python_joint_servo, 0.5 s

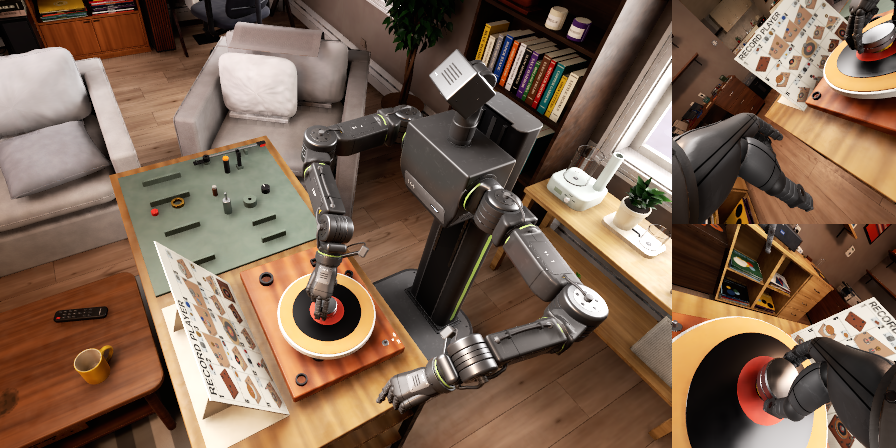R joints 94 2 -95 79 74 -55 39, 533 165 125, -1 0 -100, 70 71 -1, 49, tips 14 14 105, 20 76 106, 5 74 105, -9 36 47, -18 35 43. L joints 94 83 -85 90 99 -63 -15, 515 460 177, -1 0 -100, -94 35 0, 53, tips 13 6 105, 13 -84 105, 5 -37 62, -8 -33 55, -18 -33 50. Torso joints 643. Base. Camera 853 689 1067, -37 -58 -73, -88 48 6
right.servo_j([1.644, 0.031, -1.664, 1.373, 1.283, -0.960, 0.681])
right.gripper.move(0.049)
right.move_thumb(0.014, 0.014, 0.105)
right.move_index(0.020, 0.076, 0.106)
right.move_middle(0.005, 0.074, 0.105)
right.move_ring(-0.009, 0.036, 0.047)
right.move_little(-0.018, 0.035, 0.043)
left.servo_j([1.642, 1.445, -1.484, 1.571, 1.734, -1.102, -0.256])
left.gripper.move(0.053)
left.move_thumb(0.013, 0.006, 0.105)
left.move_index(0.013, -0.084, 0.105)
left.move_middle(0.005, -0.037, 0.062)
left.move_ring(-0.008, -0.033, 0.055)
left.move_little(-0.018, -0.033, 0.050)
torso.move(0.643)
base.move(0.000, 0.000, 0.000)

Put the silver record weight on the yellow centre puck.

right.servo_j([1.649, 0.039, -1.681, 1.409, 1.268, -0.952, 0.719])
right.gripper.move(0.034)
right.move_thumb(0.015, 0.045, 0.095)
right.move_index(0.019, 0.065, 0.107)
right.move_middle(0.005, 0.053, 0.100)
right.move_ring(-0.009, 0.036, 0.046)
left.servo_j([1.640, 1.446, -1.485, 1.573, 1.733, -1.099, -0.255])
left.move_index(0.012, -0.084, 0.105)
left.move_ring(-0.008, -0.034, 0.055)
left.move_little(-0.017, -0.033, 0.049)
torso.move(0.644)
